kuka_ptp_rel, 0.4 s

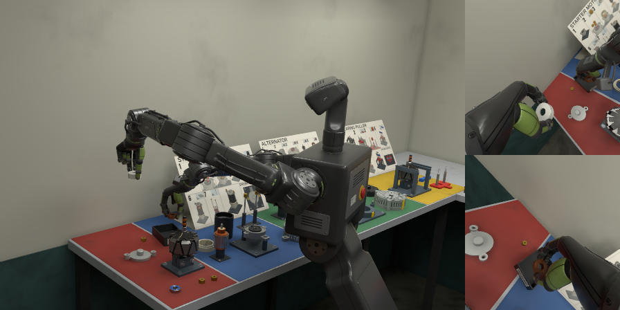R joints 74 11 -78 79 -143 84 -108, 588 3 118, -1 -1 -100, 99 -10 0, 27, tips 15 26 124, 24 68 125, 6 68 125, -10 43 56, -22 42 51. L joints -55 141 58 76 122 -53 -9, 599 209 321, -1 0 -100, -81 59 1, 32, tips 17 -23 124, 23 -69 125, 7 -71 125, -10 -43 56, -22 -42 51. Torso joints 441. Base. Camera -454 1569 854, 45 -86 -26, -88 -47 6

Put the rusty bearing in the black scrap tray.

R: PTP_REL {A1 -1.33, A2 -1.62, A3 -3.08, A4 -9.74, A5 -1.95, A6 -3.68, A7 5.63}
R: GRIP(12.2)
L: PTP_REL {A1 0.10, A2 -0.06, A3 -0.02, A4 0.13, A5 -0.03, A6 0.00, A7 0.07}
L: GRIP(17.5)
